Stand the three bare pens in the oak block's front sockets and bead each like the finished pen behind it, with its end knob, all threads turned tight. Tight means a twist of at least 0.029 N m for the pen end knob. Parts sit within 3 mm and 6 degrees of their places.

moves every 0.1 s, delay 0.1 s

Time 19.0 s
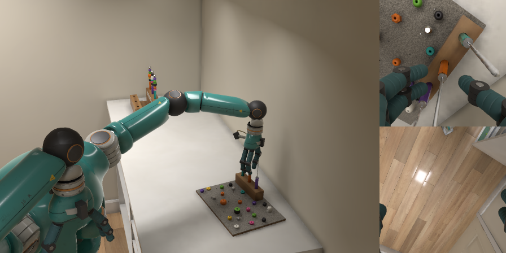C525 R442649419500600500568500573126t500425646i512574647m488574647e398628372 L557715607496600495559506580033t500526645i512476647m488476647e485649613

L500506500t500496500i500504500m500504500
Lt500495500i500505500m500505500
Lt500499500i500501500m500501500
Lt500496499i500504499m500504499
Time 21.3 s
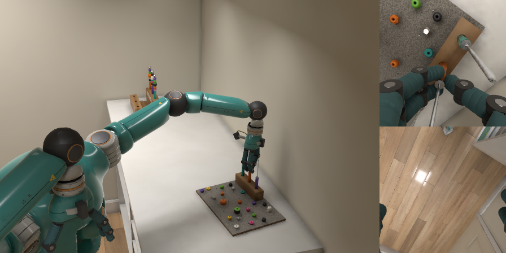C525 R442649420500600500568500573126t500425646i512574647m488574647e398628373 L557713608496600495559506581000t500509645i512494646m488494646e485649613

L496468500
L490466500
L475474500500498500500
L461485503500496500500
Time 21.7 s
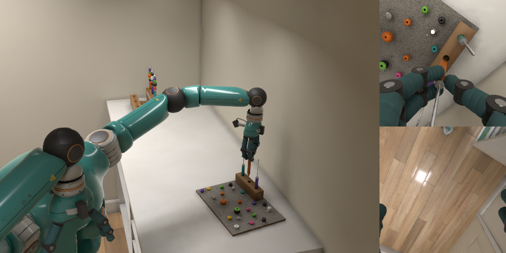C525 R442649419500600500568500573126t500425646i512574647m488574647e398628373 L555700608496600495559506581000t500509645i512494646m488494646e483645614

L456494514500495500500
L458498524500494500500
L466500530500495501500
R500500500 L475501531500496501500
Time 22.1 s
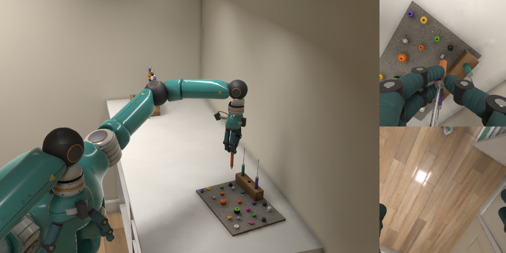C525 R442649420500600500568500573126t500425646i512574647m488574647e398628372 L538696613497600495552505585000t500509645i512494646m488494646e466644626

L483500526500497501500
L490500518500498500500
L495500509500499500500
hold
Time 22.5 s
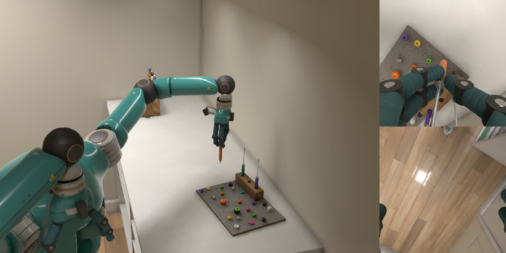C525 R442649420500600500568500573126t500425646i512574647m488574647e398628372 L529696624497600495548506587000t500509645i512494646m488494646e457645630

hold
hold
B499501500
B498502500
L500500501 B496505500
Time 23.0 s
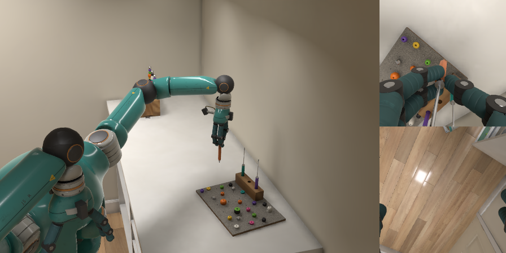C525 R442649420500600500568500573126t500425646i512574647m488574647e397628373 L529696624497600495548506588000t500509645i512494646m488494646e456645631

B493508500
B491511500
B489514500
B487517500
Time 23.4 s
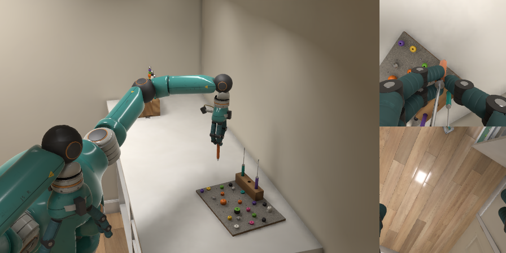C525 R440649423500600500568500573126t500425646i512574647m488574647e396628376 L527696628497600495548506588000t500509645i512494646m488494646e455645634

B485519500
B483521500
B481524500
B479526500
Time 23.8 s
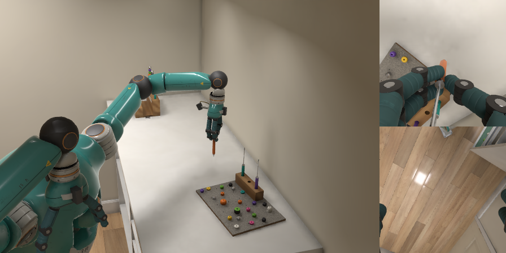C525 R436649433500600500568500573126t500425646i512574647m488574647e392628386 L523696638497600495548506588000t500509645i512494646m488494646e451645644

B478528500
B476530500
B475532500
B474534500
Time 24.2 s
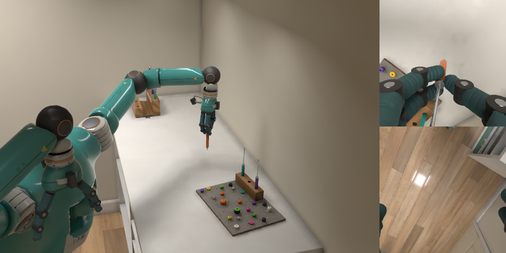C525 R430649447500600500568500573126t500425646i512574647m488574647e385628400 L517696652497600495548506588000t500509645i512494646m488494646e444645658

B473535500
B471536500
B470536500
B470537500
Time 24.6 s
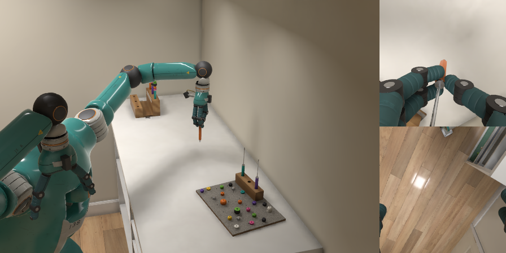C525 R423649465500600500568500573126t500425646i512574647m488574647e378628418 L509696670497600495548506588000t500509645i512494646m488494646e437645676

B469539500
B469540500
B469540499
B469539499
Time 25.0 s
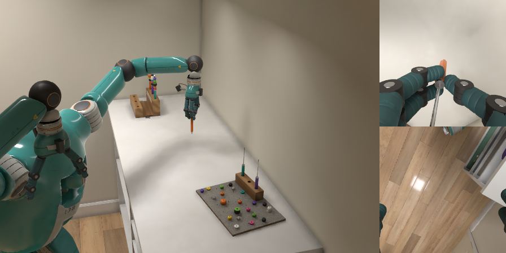C525 R414649485500600500568500573126t500425646i512574647m488574647e369628438 L501696690497600495548506588000t500509645i512494646m488494646e428645696

B469539500
B469539500
B469538500
B470537500
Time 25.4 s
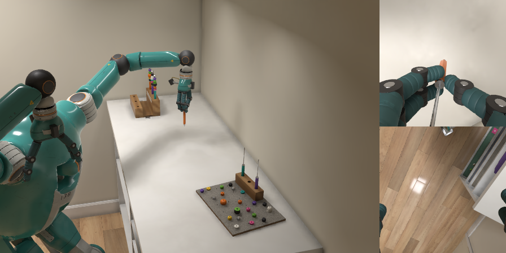C525 R405649505500600500568500573126t500425646i512574647m488574647e360628459 L492696710497600495548506587000t500509645i512494646m488494646e420645716

B471536500
B472536500
B473534500
B474533500
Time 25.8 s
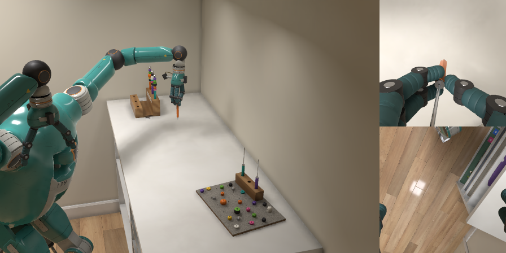C525 R397649524500600500568500573126t500425646i512574647m488574647e352628478 L484696729497600495548506587000t500509645i512494646m488494646e411645735

B475531500
B477529500
B479527500
B480525500
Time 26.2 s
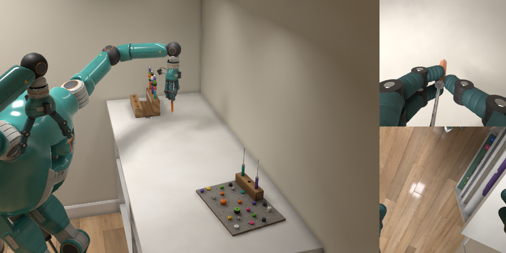C525 R390649541500600500568500573126t500425646i512574647m488574647e345628494 L477696746497600495548506587000t500509645i512494646m488494646e405645752

B481523500
B484521500
B486518500
B488515500
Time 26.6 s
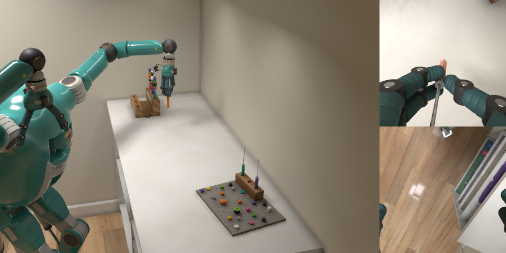C525 R384649553500600500568500573126t500425646i512574647m488574647e340628506 L471696758497600495548506587000t500509645i512494646m488494646e399645764

B490513500
B492510500
B494507500
B496504500
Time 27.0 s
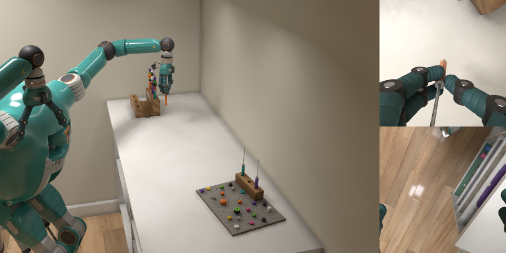C525 R382649560500600500568500573126t500425646i512574647m488574647e337628513 L469696765497600495548506587000t500509645i512494646m488494646e396645770

hold
hold
hold
hold
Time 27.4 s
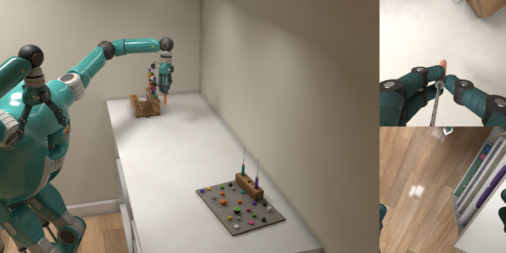C525 R381649561500600500568500573126t500425646i512574647m488574647e336628514 L468696766497600495548506587000t500509645i512494646m488494646e396645772

hold
L490496505500497500500
L479491511500494500500
L468486517500490500500
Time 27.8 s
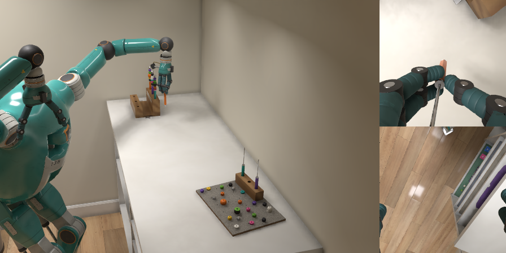C525 R381649561500600500568500573126t500425646i512574647m488574647e336628514 L467695766497600495547506588000t500509645i512494646m488494646e394645772

L461484522500487500500
L458488530500485500500
L459493536500485500500e462507507
L465501541500485500500e468508505
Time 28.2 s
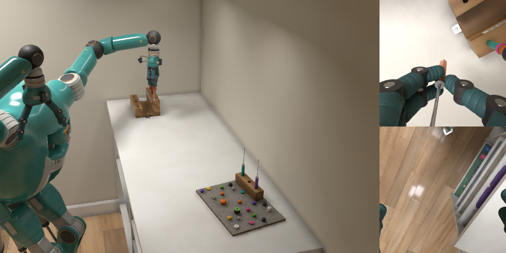C525 R381649561500600500568500573126t500425646i512574647m488574647e336628514 L451689776498600495530506595000t500509645i512494646m488494646e378646776

L471509545500484500500e474499501
L475514548500485500500e481494499
L477515549500486500500e488498499
L478516549500485500500e494501500
